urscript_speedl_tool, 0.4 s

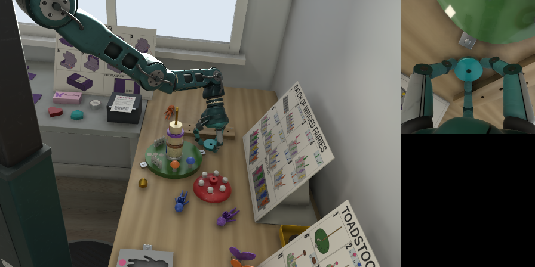R 115 770 1027, 0 100 0, -38 0 92, 53, tips 0 -34 152, 31 18 152, -30 18 152. Base. Camera 785, 6 58 81, 100 -10 0

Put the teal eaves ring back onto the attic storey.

speedl(in_tool([-0.001, 0.000, -0.095, 0.00, 0.00, 0.00]), a=5)
rq_move(189)
set_thumb([0.000, 0.000, 0.000])
set_index([0.000, 0.000, 0.000])
set_middle([0.000, 0.000, 0.000])
set_base([0.000, 0.000, 0.000])
